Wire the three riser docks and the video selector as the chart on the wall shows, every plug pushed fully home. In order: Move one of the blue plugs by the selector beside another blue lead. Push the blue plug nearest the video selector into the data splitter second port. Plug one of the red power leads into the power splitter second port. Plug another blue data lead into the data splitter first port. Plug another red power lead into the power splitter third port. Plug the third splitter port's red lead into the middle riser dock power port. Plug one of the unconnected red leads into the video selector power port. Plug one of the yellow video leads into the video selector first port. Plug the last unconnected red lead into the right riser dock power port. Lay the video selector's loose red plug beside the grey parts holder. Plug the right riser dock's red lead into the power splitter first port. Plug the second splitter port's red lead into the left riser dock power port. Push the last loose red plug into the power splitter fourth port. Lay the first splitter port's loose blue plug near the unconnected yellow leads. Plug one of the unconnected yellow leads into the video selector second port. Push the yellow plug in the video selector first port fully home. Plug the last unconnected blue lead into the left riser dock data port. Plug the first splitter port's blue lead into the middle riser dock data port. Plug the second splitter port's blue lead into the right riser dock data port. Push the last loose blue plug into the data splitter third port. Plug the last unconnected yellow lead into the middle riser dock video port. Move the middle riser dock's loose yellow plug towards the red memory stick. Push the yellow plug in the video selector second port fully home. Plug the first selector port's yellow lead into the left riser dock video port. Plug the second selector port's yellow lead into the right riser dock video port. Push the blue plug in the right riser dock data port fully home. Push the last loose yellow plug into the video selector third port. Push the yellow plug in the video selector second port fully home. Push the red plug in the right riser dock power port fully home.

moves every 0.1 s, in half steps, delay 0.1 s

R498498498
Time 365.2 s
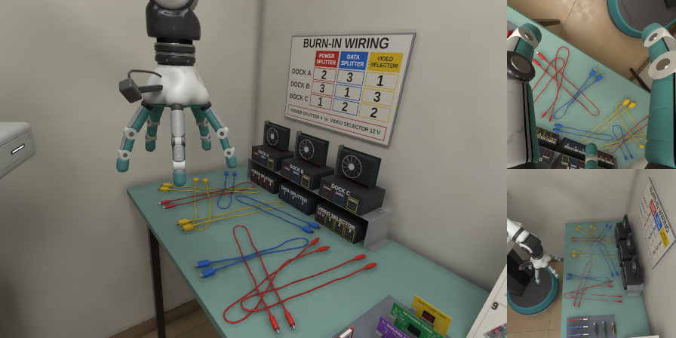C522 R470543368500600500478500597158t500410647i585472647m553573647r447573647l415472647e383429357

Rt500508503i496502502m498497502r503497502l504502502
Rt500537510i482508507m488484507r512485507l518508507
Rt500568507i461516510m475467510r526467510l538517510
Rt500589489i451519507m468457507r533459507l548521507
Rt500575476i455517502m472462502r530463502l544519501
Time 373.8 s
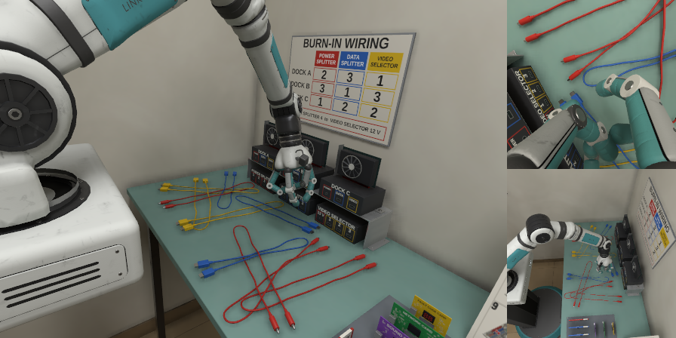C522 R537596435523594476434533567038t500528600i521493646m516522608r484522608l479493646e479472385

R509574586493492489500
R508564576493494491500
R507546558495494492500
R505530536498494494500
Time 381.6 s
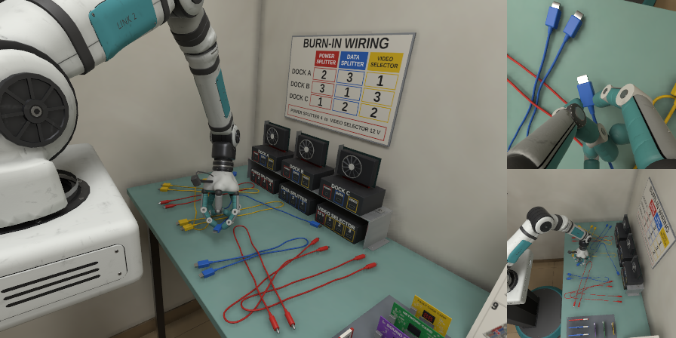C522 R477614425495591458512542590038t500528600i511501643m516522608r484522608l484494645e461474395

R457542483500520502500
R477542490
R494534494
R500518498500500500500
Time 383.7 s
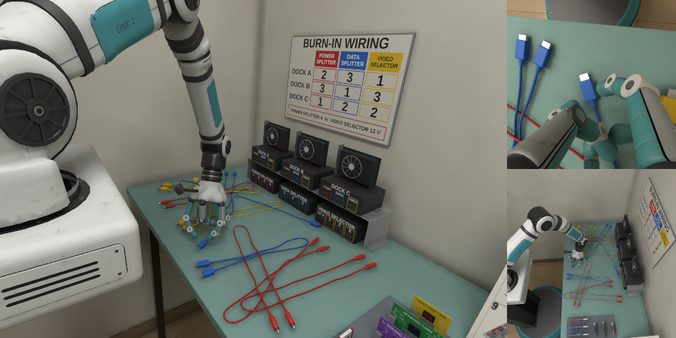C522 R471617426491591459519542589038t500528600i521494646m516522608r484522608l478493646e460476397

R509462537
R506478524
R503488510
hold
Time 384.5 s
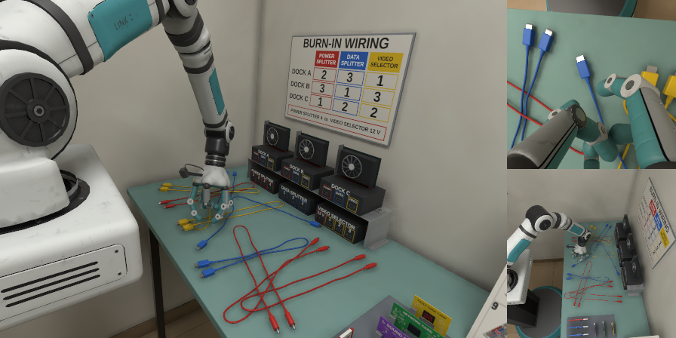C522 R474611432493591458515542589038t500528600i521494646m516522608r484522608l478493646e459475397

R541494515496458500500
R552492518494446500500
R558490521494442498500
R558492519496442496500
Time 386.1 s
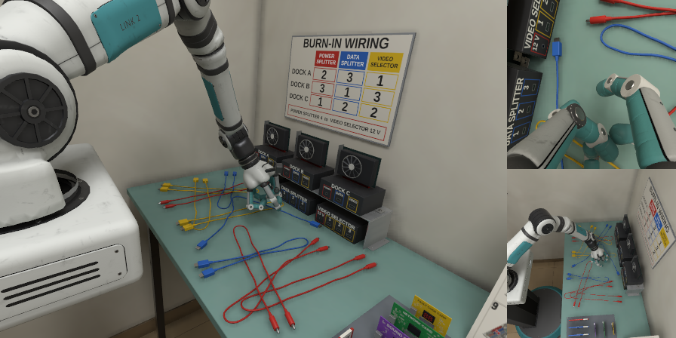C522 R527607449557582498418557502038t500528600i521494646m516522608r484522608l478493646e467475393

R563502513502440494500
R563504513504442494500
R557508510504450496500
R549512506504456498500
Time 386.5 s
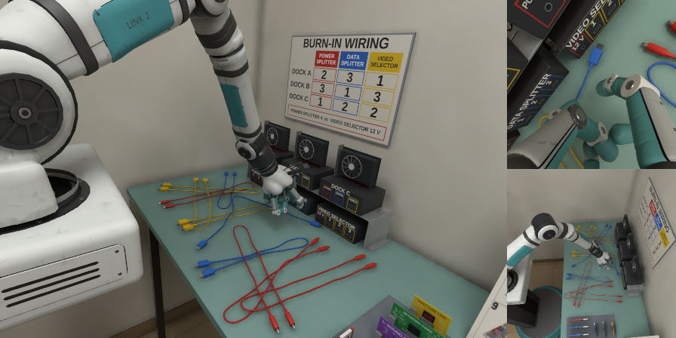C522 R541609453556580522426560469038t500528600i521494646m516522608r484522608l478493646e476475389

R539516505504464498500
R528518504502474498500
R516512501502486500500
R506502498502494500500
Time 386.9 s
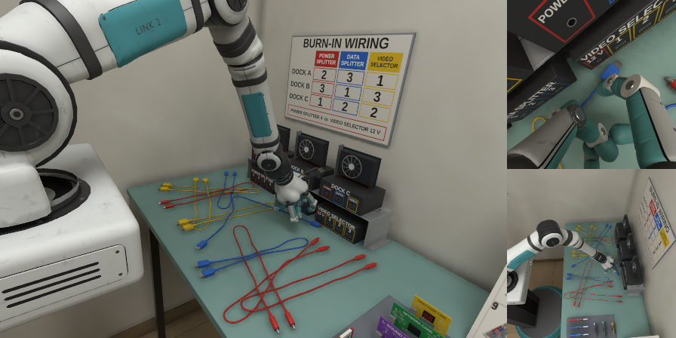C522 R547613455551579534435561455038t500528600i521494646m516522608r484522608l478493646e482478387

hold
hold
R500498498i496501500l504501500
Ri491503500l509503500
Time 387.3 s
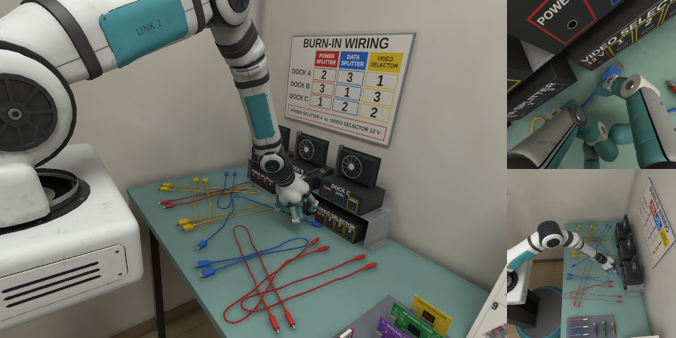C522 R547613455551579535435562455038t500528600i521494646m516522608r484522608l479493646e482478387

Ri491503500l509503500
Ri491503499l509503499
Ri495501500l506502500
hold
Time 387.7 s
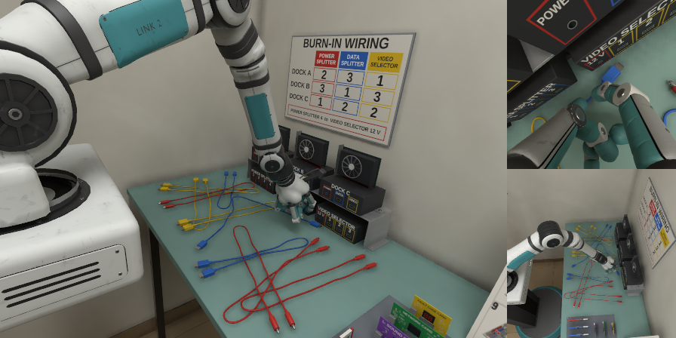C522 R547613455551579535435562455038t500528600i511497646m516522608r484522608l489496646e482478387

hold
Ri499500500
hold
hold
R506504504
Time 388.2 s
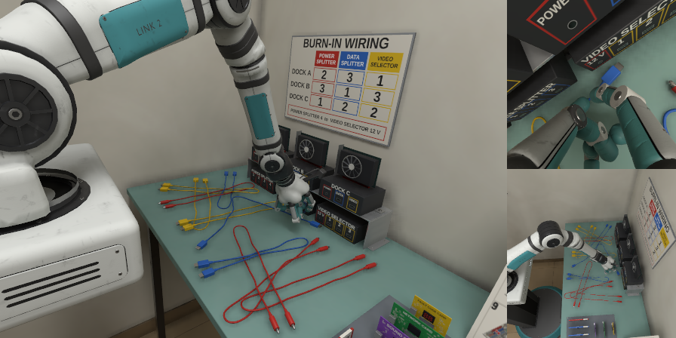C522 R547613455551579535435562455038t500528600i510497647m516522608r484522608l491497647e482478387

R515510511
R521518516
R524524518
R517530513
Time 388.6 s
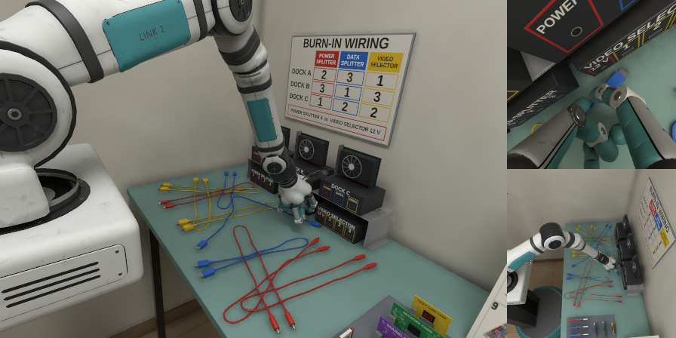C522 R551616458551579535435561455038t500528600i510497647m516522608r484522608l491497647e485485388

R508532505
R504526502
R502516498
R500510496
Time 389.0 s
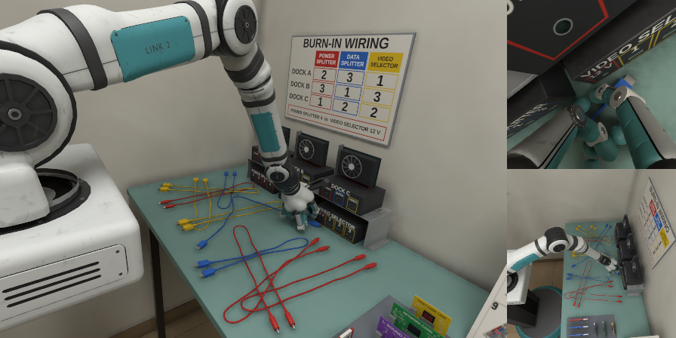C522 R553623460551579535435561455038t500528600i510497647m516522608r484522608l491497647e486491390

R498508498
R498506498
R498502496i501502500
R493498489500500502500i503504501
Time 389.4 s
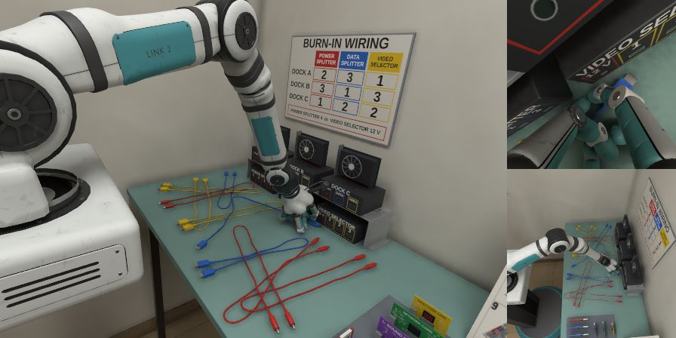C522 R553624460551579535435562455038t500528600i508495646m516522608r484522608l491497647e486492390

R486498481498500504500i504505501
R478498474496500504500i505505501l499500500
R472498470494500506500i504504501
R469498468494500506500i503503501
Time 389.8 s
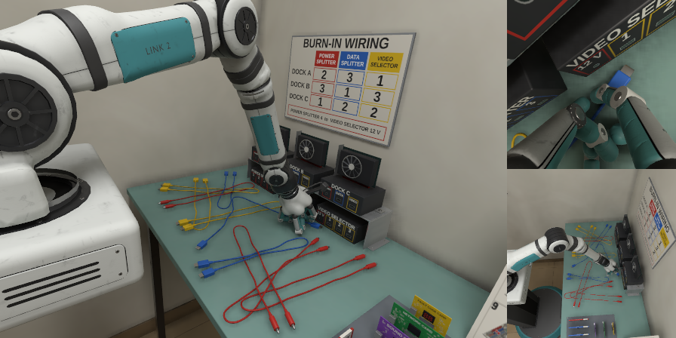C522 R549624456549581533434559454038t500528600i511497647m516522608r484522608l490497647e485488389

R469500466496500506500i500502500
R467500466497500508500i498502499
R467498466495500508500i496502498
R467498468494500506500i495503498
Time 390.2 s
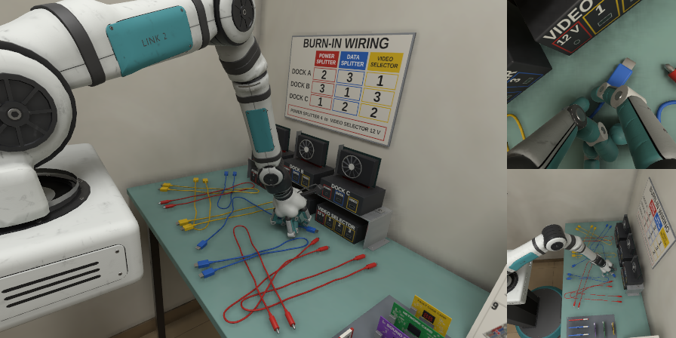C522 R543624450544584531431554452038t500528600i511497647m516522608r484522608l490497647e484483388

R468498470494500506500i495502498l501500500
R470498472496500506500i499500499
R474498476496500506500i502499500
R482498479i503498501
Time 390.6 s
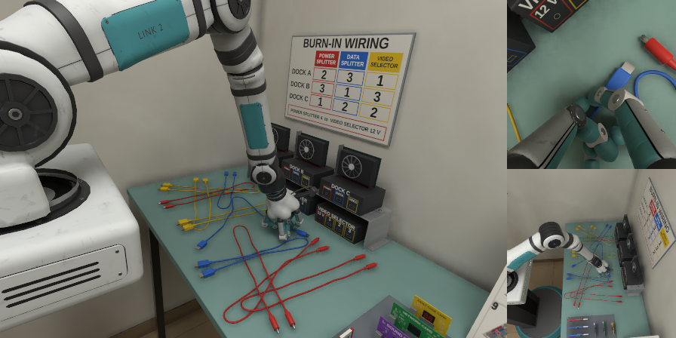C522 R536624444540587528428549450038t500528600i506498645m516522608r484522608l491496647e482479387

R487498485498500502500l500501500
R493498491
hold
hold
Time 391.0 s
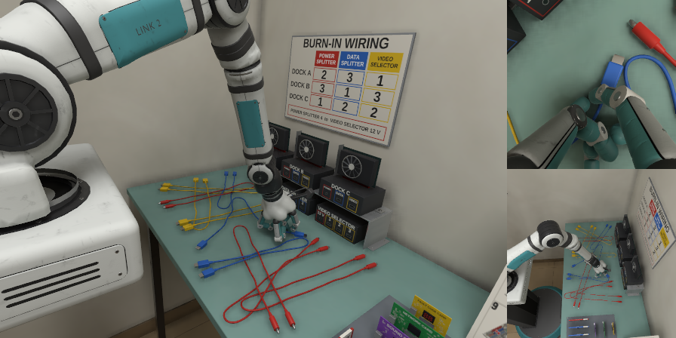C522 R533624442539588527428547450038t500528600i509497646m516522608r484522608l491497647e482478387

hold
hold
Rl500500499
hold
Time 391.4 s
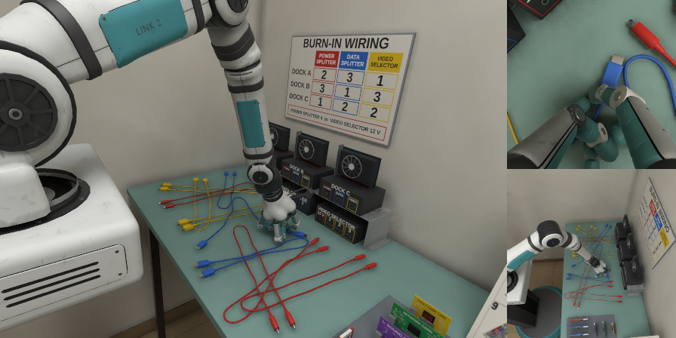C522 R534624442539588527428547450038t500528600i509497646m516522608r484522608l491497647e482478387

hold
hold
Rl500500501
hold
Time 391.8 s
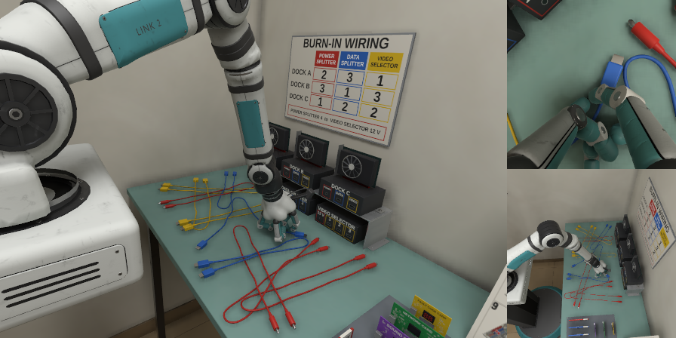C522 R534624442539588527428547450038t500528600i509497646m516522608r484522608l491497646e482478387

hold
R500482498
R500464498l499500500
R500444498
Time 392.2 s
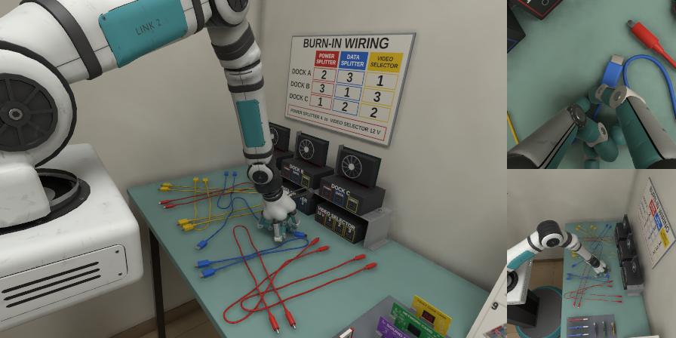C522 R534622442539588527428547450038t500528600i509497646m516522608r484522608l491497647e481475386

R498434496
R498446496
R500468496
R500486496
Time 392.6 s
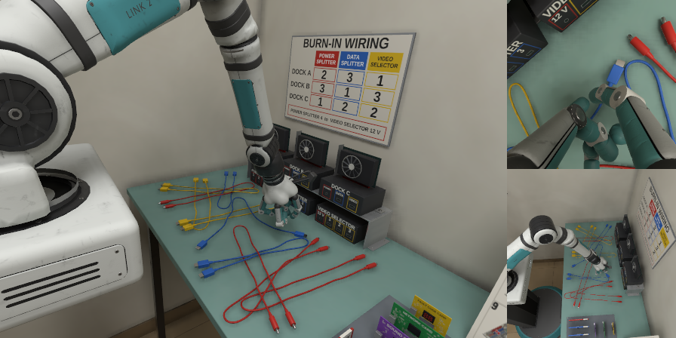C522 R533610442539588527428547450038t500528600i509497646m516522608r484522608l490497647e478467382

Rl501500500
hold
hold
Ri509497501l491497501
hold
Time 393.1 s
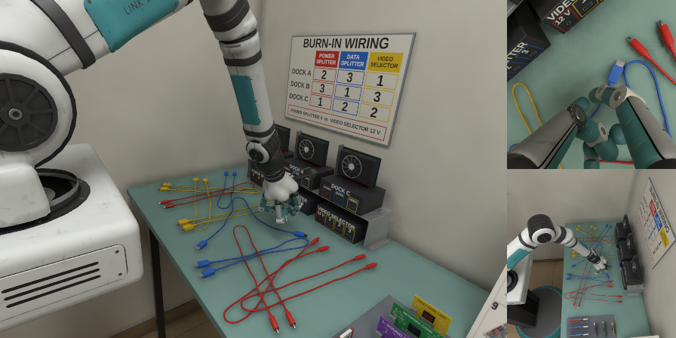C522 R533609442539588527428547449038t500528600i509497646m516522608r484522608l490497647e478467382

Ri509497500l491497500
Ri507498500l494498499
hold
hold
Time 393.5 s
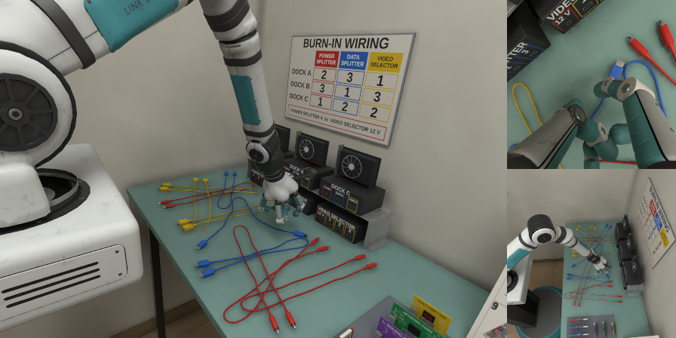C522 R533609442539588527428547450038t500528600i519493646m516522608r484522608l481494646e478467382

hold
hold
hold
R496496496500512500500
R490494497500526502500
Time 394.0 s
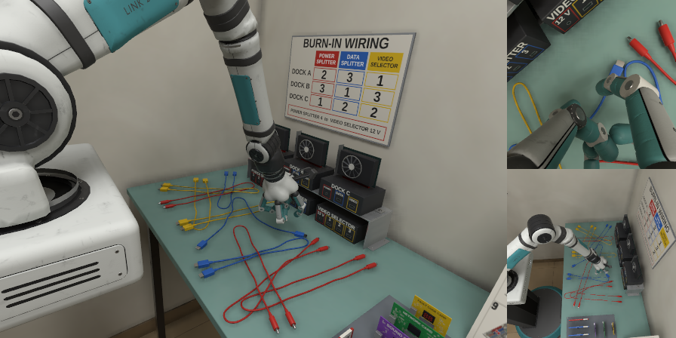C522 R533609442540588525426547452038t500528600i521493647m516522608r484522608l479493646e478467382

R486490495500538502500
R483490493498546502500
R483492493498550502500
R484494495500552502500
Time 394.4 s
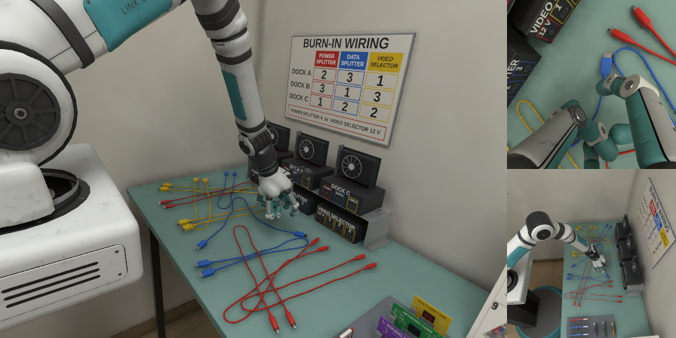C522 R530608441544589511413545479038t500528600i521493647m516522608r484522608l479493646e473467385

R490494499500552504500
R494496500498550504500
R496502502498546502500
R498510502500540502500
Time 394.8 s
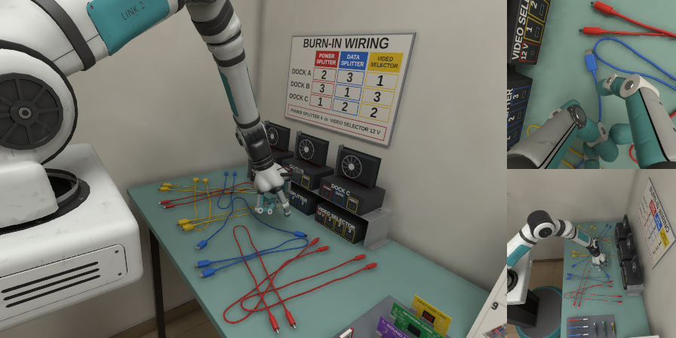C522 R529607441543590494411543513038t500528600i521493647m516522608r484522608l479493646e472471389

R500518500500530502500
R500524500500520502500
R500516498500510500500
hold
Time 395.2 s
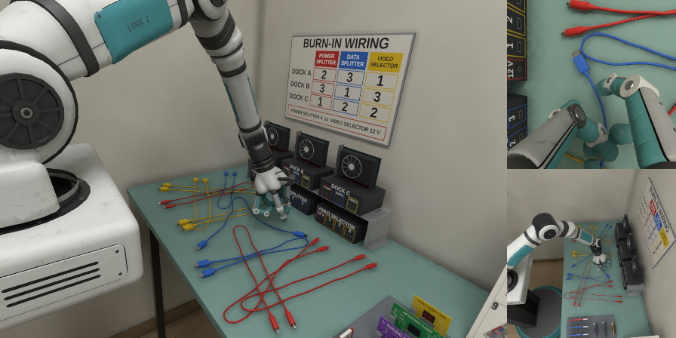C522 R528612441540591487414542527038t500528600i521493647m516522608r484522608l479493646e473477392

hold
hold
R500498498
R508506497502502500500
R521522492502506500500
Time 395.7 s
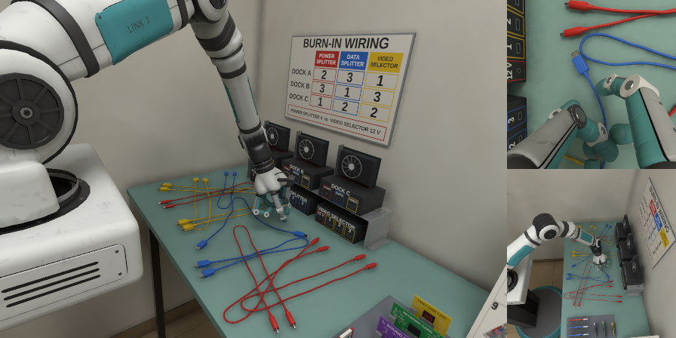C522 R529612442540591487414542528038t500528600i521493647m516522608r484522608l479493646e473477392

R531532489500508500500
R535536489500508500500
R527534492500506500500
R512530495
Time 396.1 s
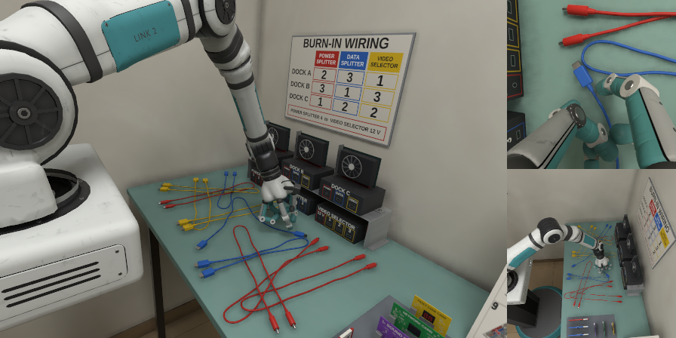C522 R535620440539591484415542533038t500528600i521493647m516522608r484522608l479493646e478485393

R502522498
R498514498
R500506498
hold
